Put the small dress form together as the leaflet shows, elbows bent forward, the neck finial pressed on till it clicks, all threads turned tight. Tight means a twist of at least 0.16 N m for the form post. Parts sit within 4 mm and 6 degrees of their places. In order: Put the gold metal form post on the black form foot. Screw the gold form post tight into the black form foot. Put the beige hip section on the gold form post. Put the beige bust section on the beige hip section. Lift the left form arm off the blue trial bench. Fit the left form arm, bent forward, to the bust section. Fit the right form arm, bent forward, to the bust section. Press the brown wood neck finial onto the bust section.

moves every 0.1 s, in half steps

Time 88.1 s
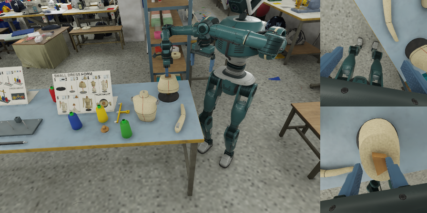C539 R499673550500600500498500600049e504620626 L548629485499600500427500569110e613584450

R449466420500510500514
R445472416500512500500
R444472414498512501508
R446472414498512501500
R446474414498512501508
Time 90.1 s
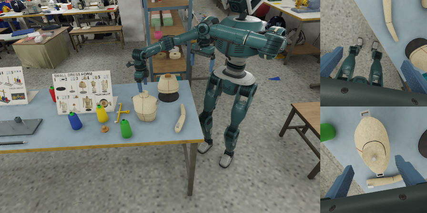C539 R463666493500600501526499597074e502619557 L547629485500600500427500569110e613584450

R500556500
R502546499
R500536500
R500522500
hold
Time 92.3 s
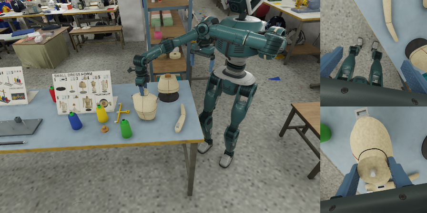C539 R464671494500600501524499597052e502622559 L547629485500600500427500569110e613584450

R537416519500488500500
R545418522500486500500
R546420524500486500500e485474538
R546418524499486498500e484454534
R543418524500484500500e486438533
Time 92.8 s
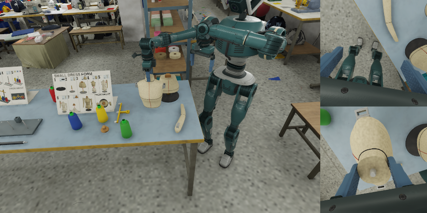C539 R475649499500600500512500599052e497614569 L547629485500600500427500569110e613584450

R542416522500482500500e493430532
R541414521500480500500e498426528
R537414519500480500500e503424526
R535412517499478498500e508422522
R534412519499476498500e513424518
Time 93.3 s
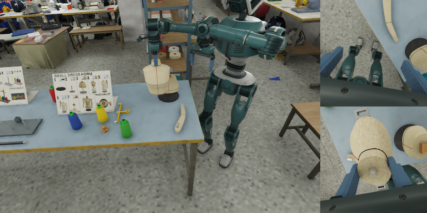C539 R485626505500600500493500600052e497594576 L547629485500600500427500569110e613584450

R533414517498474501500e517426517
R530422514498474501500e520430512
R521440509500478500500e521444509
R511460507500486500500e515462506
R504480502498494501500e508480504
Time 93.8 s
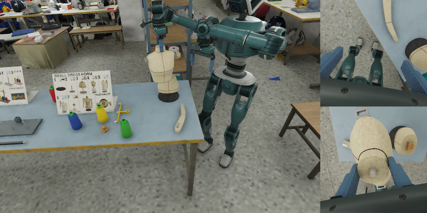C539 R492608508500600500472500596052e502578579 L547629485500600500427500569110e613584450

hold
R500498500500500500500
hold
B499500499
B494500489
B484500472
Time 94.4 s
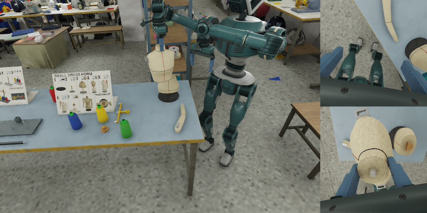C539 R492608509500600500472500596052e503577581 L547629485500600500428500569110e613584451

B473500456
B466500445
B465500441
B467500446
B474500458
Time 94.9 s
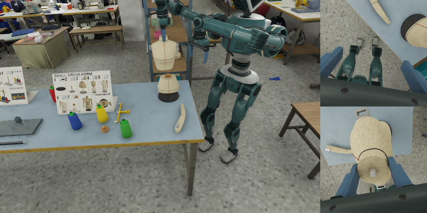C539 R498607550500600500492500600052e522577616 L547629515500600500443500582110e604584466

B485500474
hold
hold
hold
hold
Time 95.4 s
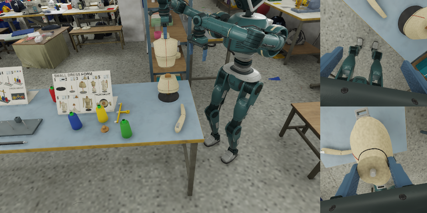C539 R499608557500600500497500600052e528577623 L547629520500600500447500585110e602584470

hold
hold
hold
hold
hold
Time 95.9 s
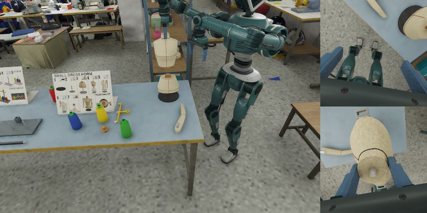C539 R500608557500600500497500600052e528577624 L547629521500600500447500585110e602584470

R500506500
R500518497e502498506
R500534497e502498509
R503544495e496508508
R509546495e494516508
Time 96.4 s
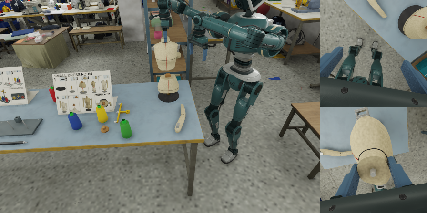C539 R500614557500600500497500600052e527578625 L547629521500600500447500585110e602584470

R515540496e496514508
R512528498
R504518502
R500508500
R500502500
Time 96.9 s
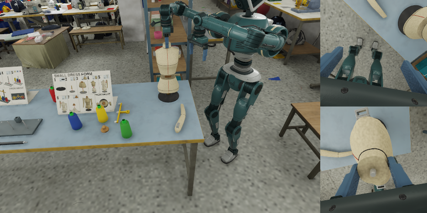C539 R502623556500600500497500600052e526581627 L547629521500600500447500585110e602584470

hold
hold
R503504500
R503514500
R500518500
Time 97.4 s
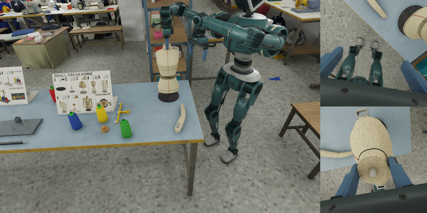C539 R502626556500600500496500600052e526582627 L547629521500600500447500585110e602584470

R500516500
R500508500
hold
hold
hold
R503508500
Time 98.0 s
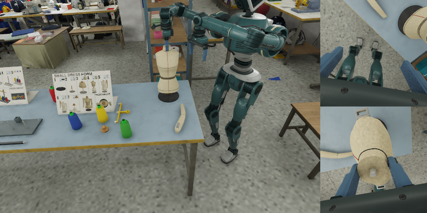C539 R502628556500600500496500600052e526583628 L547629521500600500447500585110e602584470

R503520500
R501520502
R498512501
R500504500502500499500
hold
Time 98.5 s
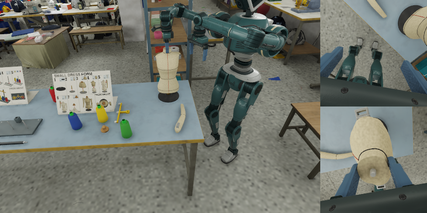C539 R502632556500600500496500600052e525585628 L548629521499600500447500585110e602584470

hold
hold
R500506503500500500518
hold
hold
hold
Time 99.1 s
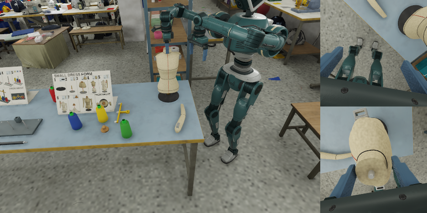C539 R502632556500600500497500600065e525585628 L548629521500600500447500585110e602584470

hold
hold
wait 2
R500488500 L495514494498496501500
R502474499 L491530486498492504500
R504458502500502500500 L484556477497486505500
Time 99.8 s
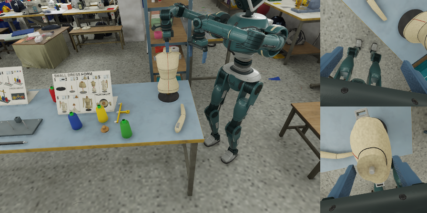C539 R502630556500600500496500600070e526584628 L547632519498600499445500583110e603585469

R509450508500504500500 L476578468494480508489
R526464528500512500500 L472588463492478509500
R543484548500518500500 L472592461492478509482
R551496554500520500500e516498560 L472592461492476509500
R551500554502520499500e519500560 L472592461491476511489
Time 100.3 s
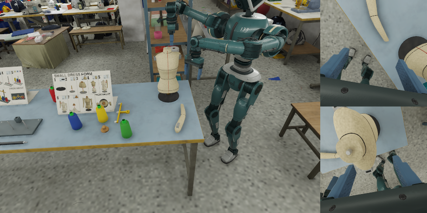C539 R510622565499600499509501600070e529581638 L539656509491599491428500570089e602596466

R551502554502520499500 L472592461489476509500
R551502554502520499500 L472592461491478508489
R550502557500520497500 L472592461491478508500
R550502557500520497500 L474594459491476508496
R549504555500520500500 L474592459488476507500
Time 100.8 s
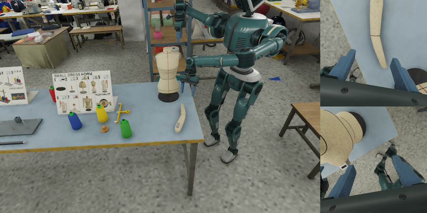C539 R524622581500600500528500596070e535585654 L532682498488597479415500552066e598609468

R549504555500520500500 L474590459488478507500
R546504555502520499500 L473588462490478506500
R542502551502518499500 L476582465491478505500
R531502537502514499500 L484562474493486504500
R519502523502510499500 L491538484
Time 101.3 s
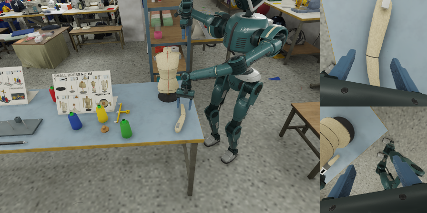C539 R537623595500600500545500589070e542592666 L526706488489594468406501535066e594622476

R509502511 L496518493
hold
hold
hold
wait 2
L495524491500502500490
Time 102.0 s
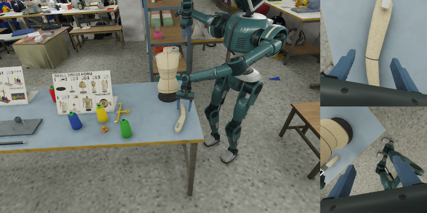C539 R537623596500600500546500589070e542593667 L525707487488594468406500535066e594624476

L490550479498502501489
R500500500 L489558478
L492554481
L494546484
L495536488
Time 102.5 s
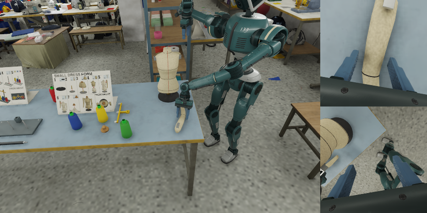C539 R537623596500600500546500589070e542593667 L523721482488594467407500536055e593633482

L496520493
hold
hold
L500500500
L500500500500500500460
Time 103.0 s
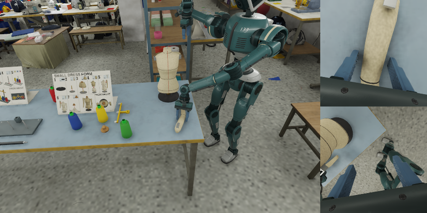C539 R537623596500600500546500589070e542593667 L523724481487594467407500536055e593635483

L500500500500500500460
L500500500500500500460
L500500500500500500460
L500500500500500500490
L500500500500500500490
L500500500500500500490
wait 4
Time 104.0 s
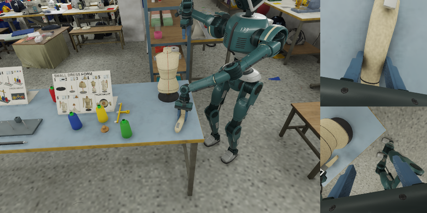C539 R537623596500600500546500589070e542593667 L523724481487594467407500536037e593635483

R499498498500496500500 L500486500
R499496496500490503500 L501468502500498500500
R497494490502482506500e497482490 L505454503496484501500
R494494484504474507500 L514448504493468501500
R495492481503470510500 L522450510490456501500
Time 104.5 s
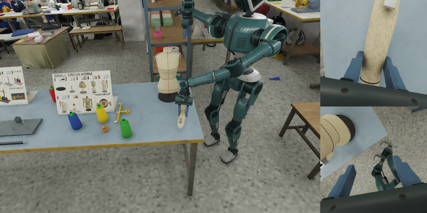C539 R536622593495600502531500595070e541590665 L525713482492592462402500520037e593629481

R493490480503470510500 L531458518487450500500
R493490480502470509500 L535462523487448500500
R495490478501468510500 L538462523487448497500
R494490477499468511500 L537462526489448496500
R494490477501468510500 L537464526489448496500
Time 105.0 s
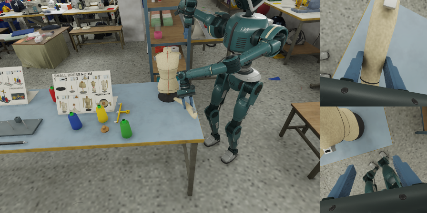C539 R535619587485599500501500600070e539586660 L535703488515587453405500470037e589625485

R494488477501468510500 L539464527488448495500
R494488474498470510500 L537462529488448492500
R494488474498470510500 L537462532491448492500
R494488477498468510500 L537462532491448492500
R494490474496468511500e500490494 L536462530491448489500e491490518
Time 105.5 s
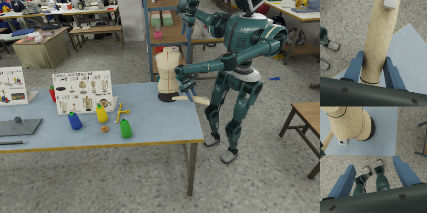C539 R533616580477597493470500596070e537583656 L545692497543581460431500427037e587623490

R494490474496470511500 L534460531493448488500e491480518
R495488473495470509500 L531458534494448490500e490476513
R495488473494468508500 L531458534494448490500e494474505
R495488473494468508500 L528458534495448488500e494476502
R495488473494470508500 L525454533497448487500e497476497
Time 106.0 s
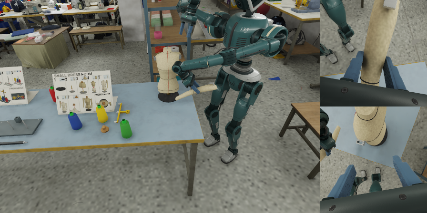C539 R531612572472594480443500582070e537582655 L554681506566573484476500403037e585617492

R495488473494470508500 L522454536498448486500e505478491
R496488470494468508500 L521454534500448487500e505480481
R496486470492468509500 L517450533503448487500e508476472
R497486471491468508500 L510448531503448487500
R498488473492470506500 L504448530503448487500
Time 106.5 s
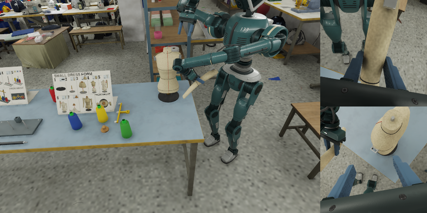C539 R530609564473590466421500561070e536583654 L558667515574565520526501403037e587611487

R497488471492470506500 L502448530505448488500
R498486470491468505500 L495446525507448489500
R498488470490468503500 L490446522507448489500
R498486470490468503500 L483446520508448488500
R500486472490470503500 L477446516509448489500
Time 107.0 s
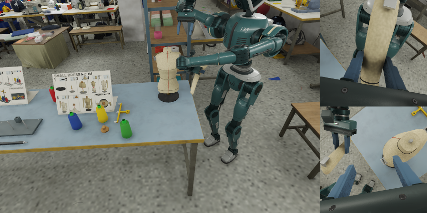C539 R530606556481586453407500537070e534585653 L556654522562556555566501425037e593607475

R500486472490470503500 L471450512509448492500
R500488472490468503500 L467452507510448494500
R500486472490468503500 L461452504510448494500
R500486472488470502500 L456456500512448495500
R500488472489470499500e493504488 L453458497513448497500
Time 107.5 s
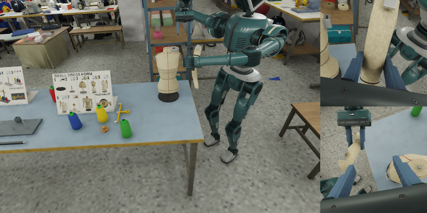C539 R530602548495581441400500508070e532588650 L546640524529546584594501466037e603604463

R501488473490470501500e493500485 L452460493513448497500
R502496475493476501500 L453464490512450498500
R502504477494484500500 L454470489510454499500
R501510483496492498500 L465480490508464501500
R502510490 L479488494506478500500
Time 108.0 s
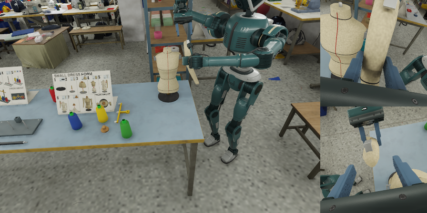C539 R530602542508576436401500489070e530589647 L533631521488536593599501512037e612603455

R502506496 L490494498503490500500
hold
hold
hold
R500522479500496503493
R502542459500494503492
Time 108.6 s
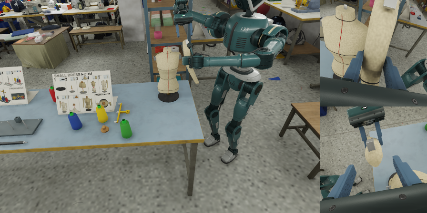C539 R530604540508576436401500488067e529589645 L532631521486535592599501515037e613603455

R503550453
R502548459
R504542465
R502532472
R503518485
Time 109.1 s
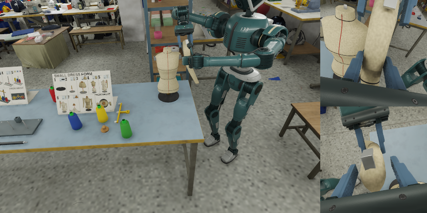C539 R531617529509576436401499486062e525592637 L532631521486535592599501514037e613603455

hold
R500500500
R500500500498500501460
R500500500500500500460
R500500500500500500460
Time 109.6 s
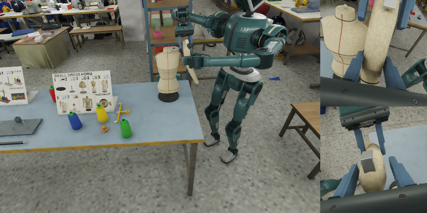C539 R531617528508576436401499486052e525592637 L532631521486535593599501514037e613603455

R500500500500500500460
R500500500500500500460
R500500500500500500490
R500500500500500500490
R500500500500500500490
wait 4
L500500500500500500521
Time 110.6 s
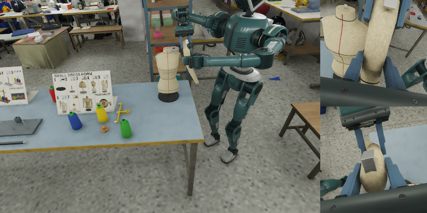C539 R531617528508576436401499486042e525592637 L532631521486535592599501515037e613603455

hold
hold
hold
hold
hold
L504498492500500500504
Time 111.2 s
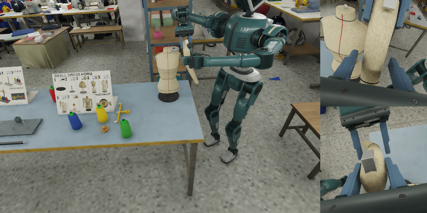C539 R531617528508576436401499486042e525592637 L532631521486535592599501515058e613603455

L505492478
L506484458
L508478444
R498500501501504502500 L509478445
R498502504504512502500 L509484461498502501500
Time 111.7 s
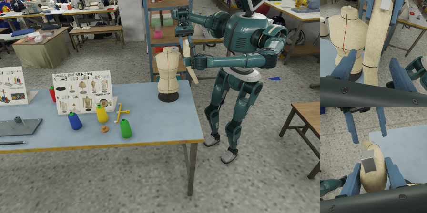C539 R531617528507577436401499487042e525592637 L534627509486535592599501515062e617602452

R501506507508522501500 L522490474493502501500e516480491
R503510513514534498500e508468494 L549494474483504499500
R505514519519542497500 L571496472476506497500
R505514522520548499500 L578496471476508497500
R506516523520550496500 L579496473476508497500
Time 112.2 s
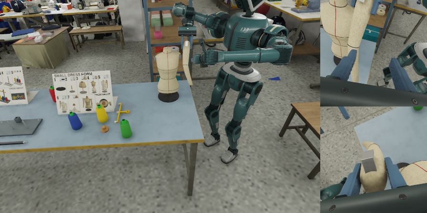C539 R532620532488585448402499520042e527584635 L548625501490549586599502510062e628594448

R508516525519548492500 L579498473476508497500
R509516526518548490500 L579496473477508498500
R510518528518548490500 L582496473477508498500
R512518529517548489500e508472478 L580496474477506498500
R514518530515550487500 L580496474480506498500
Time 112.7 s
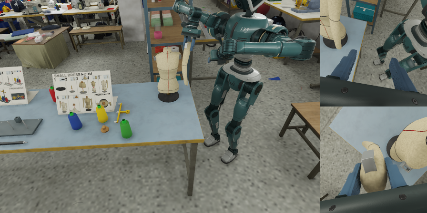C539 R535625540478593472422500562042e529577628 L570623494496567574600502504062e647588444

R514518530514550486500 L579496473480506498500
R513518531513548484500 L579496473480508498500
R514518532511548483500 L580494474480508498500
R516520534509548482500 L580494474482506500500
R516520534509548482500 L579494473482506500500e566506507
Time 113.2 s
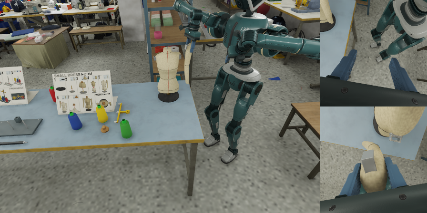C539 R539630549485599492459501591042e529575626 L593622486500580560600501498062e667590443

R513520534507548481500 L577494474482506500500
R506520532503546482500 L576492475482506500500
R496520527501540483500 L575492474484506500500
R486520517501528489500e498510520 L562494477487504500500
R477518506500512494500 L542496485490504498500
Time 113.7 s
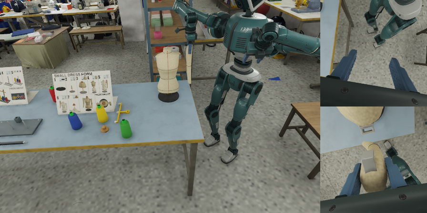C539 R539636556499600499497501600042e528578632 L613620479501588547600502494062e683596446

R477512501 L522498492
R487506500500500500500 L507500496497502500500
hold
L501500502500500500500
L500500500
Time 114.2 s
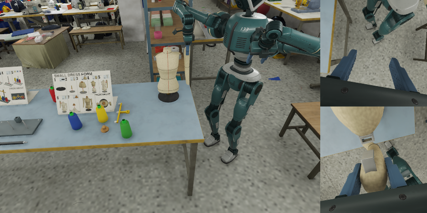C539 R536638557500600499499501600042e528580632 L616620478503589545600501492062e685597446

hold
hold
L499498498
hold
L500500500
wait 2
R492506499
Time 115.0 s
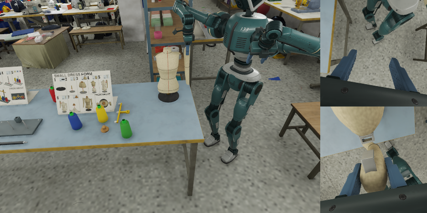C539 R536638556500600499498501600042e528580632 L616620478503589545600501492062e685597446

R482512500
R482514500
R489512499
R494512500
R497512500
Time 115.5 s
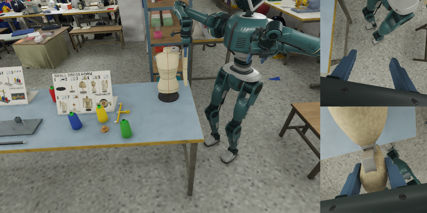C539 R532641556500600500498500600042e527582632 L616620478503589545600501493062e685597446

R500514500
R500516500
R500510500
hold
hold
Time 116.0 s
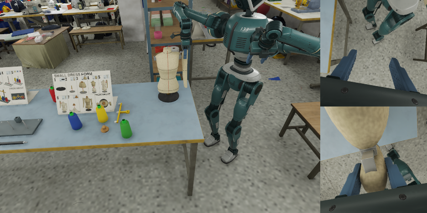C539 R532644556500600500498500600042e527583632 L616620478503589545600501493062e685597446

R500514500
R500526500
R497526500
R497516500
R500508500
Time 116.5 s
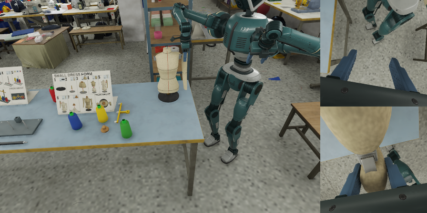C539 R532649556499600500498500600042e526585632 L616620478503589545600501493062e685597446

hold
hold
hold
R500502500500500500518
hold
hold
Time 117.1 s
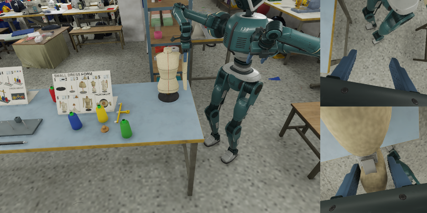C539 R532650556499600500498500600056e526585632 L616620478503589545600501493062e685597446

hold
R500498500
hold
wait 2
R500484500
R500464500
